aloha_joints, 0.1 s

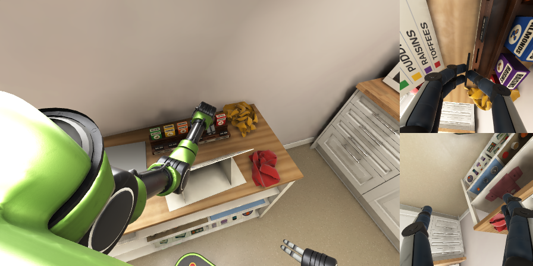R joints -3 -26 118 -32 -79 -77, 362 -236 125, 32 16 -93, -1 99 17, 126, tips 0 -75 146, 12 74 147, -12 74 147. L joints 12 27 61 -15 -52 -135, 691 352 138, 14 -19 -97, 68 73 -4, 0, tips 0 9 145, 12 -7 146, -12 -7 146. Torso joints 837. Base. Head 32 52. Camera 86 50 976, 52 32 -79, 53 -85 1
[0.211, 0.479, 1.067, -0.268, -0.899, -2.351, 0.00, 0.000, 0.009, 0.145, 0.012, -0.007, 0.146, -0.012, -0.007, 0.146, -0.052, -0.450, 2.068, -0.552, -1.385, -1.343, 1.00, 0.000, -0.075, 0.146, 0.012, 0.074, 0.147, -0.012, 0.074, 0.147, 0.837, 0.000, 0.000, 0.000, 0.560, 0.908]

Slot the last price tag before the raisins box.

[0.218, 0.470, 1.084, -0.258, -0.903, -2.362, 0.00, 0.000, -0.002, 0.141, 0.012, 0.003, 0.142, -0.012, 0.002, 0.142, -0.070, -0.458, 2.077, -0.558, -1.395, -1.328, 1.00, 0.000, -0.075, 0.146, 0.012, 0.074, 0.147, -0.012, 0.074, 0.147, 0.837, 0.019, -0.017, 0.000, 0.558, 0.908]
